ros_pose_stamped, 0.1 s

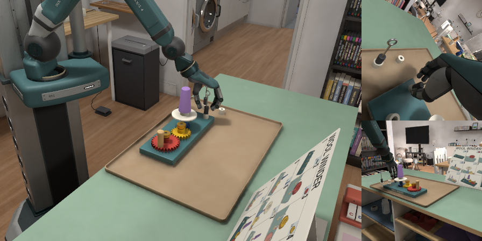R 427 410 74, 8 -1 -100, 64 77 4, 30, tips 15 24 124, 22 68 125, 4 69 125. Camera 1184 -316 640, -67 54 -52, 61 79 4
pose: {position: {x: 0.4266, y: 0.4101, z: 0.0741}, orientation: {x: 0.340, y: 0.939, z: 0.007, w: 0.040}}
gripper: {position: 0.0295}
thumb: {thumb_x: 0.0151, thumb_y: 0.0243, thumb_z: 0.1240}
index: {index_x: 0.0216, index_y: 0.0681, index_z: 0.1252}
middle: {middle_x: 0.0043, middle_y: 0.0695, middle_z: 0.1251}

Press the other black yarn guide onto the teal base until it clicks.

pose: {position: {x: 0.4262, y: 0.4106, z: 0.0770}, orientation: {x: 0.340, y: 0.940, z: 0.007, w: 0.040}}
thumb: {thumb_x: 0.0151, thumb_y: 0.0241, thumb_z: 0.1240}
index: {index_x: 0.0215, index_y: 0.0679, index_z: 0.1252}
middle: {middle_x: 0.0044, middle_y: 0.0696, middle_z: 0.1252}
